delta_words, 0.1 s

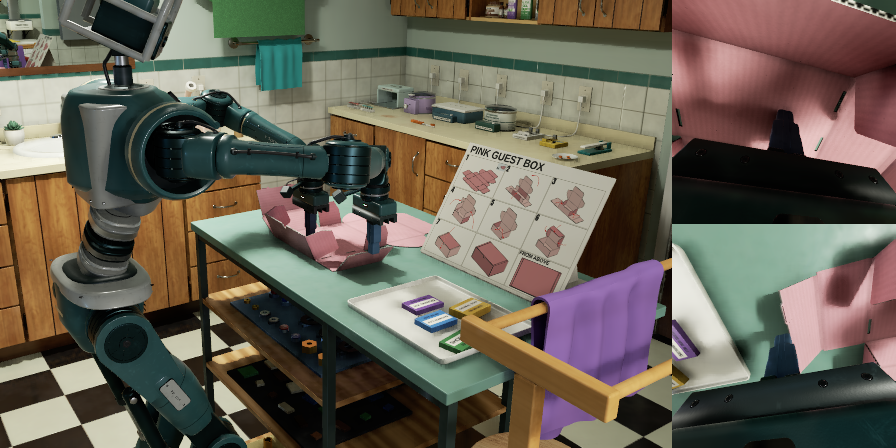R 89 574 1529, 1 100 0, -53 1 85, 0. L -64 626 1771, 0 100 0, -55 0 84, 0. Base. Camera 641, 0 32 95, 100 0 0

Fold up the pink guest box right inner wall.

R right 11 down 32 near 16 tipaway 0 open 1 L down 7 near 1 tipaway 0 open 1 B500500500
